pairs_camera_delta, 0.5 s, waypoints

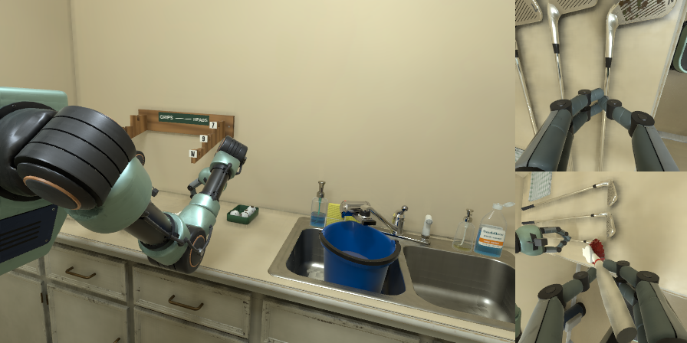R -190 100 983, -50 66 56, 82 57 6, 6, tips 0 -13 144, 12 11 146, -12 9 146. L -424 171 1132, 2 90 43, -32 41 -85, 0, tips 0 4 145, 12 -4 147, -12 -4 146. Base. Camera 510, 6 -98 -21

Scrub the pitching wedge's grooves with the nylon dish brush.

R: position x=+0 y=+0 z=+0 rotation rx=+0.2 ry=-0.2 rz=-0.1 grip=-6 thumb thumb_x=+0 thumb_y=+24 thumb_z=-13 index index_x=+0 index_y=-22 index_z=-11 middle middle_x=+0 middle_y=-18 middle_z=-9 | L: position x=+0 y=+0 z=+0 rotation rx=+0.1 ry=+0.0 rz=-0.2 thumb thumb_x=+0 thumb_y=-1 thumb_z=-1 index index_x=+0 index_y=+2 index_z=-1 middle middle_x=+0 middle_y=+2 middle_z=-1 | base forward=+0 left=+0 turn_left=+0.0
